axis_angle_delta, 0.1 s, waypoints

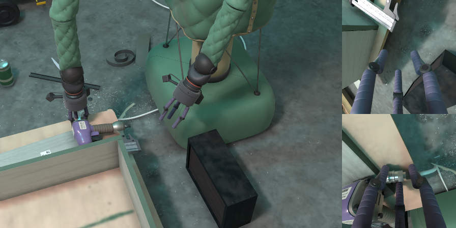R 110 -591 20, 2 -2 -100, -100 -7 -2, 41. L 303 -304 123, 11 -56 -82, -79 45 -41, 48. Camera 1400 -765 1501, -61 26 -75, 36 93 3

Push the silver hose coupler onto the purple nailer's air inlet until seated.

right position: 0.0 0.0 0.0; rotation: 0.87 0.24 0.44 0.6; gripper: 0.1
left position: 0.0 0.0 0.0; rotation: -0.86 0.02 -0.51 0.1
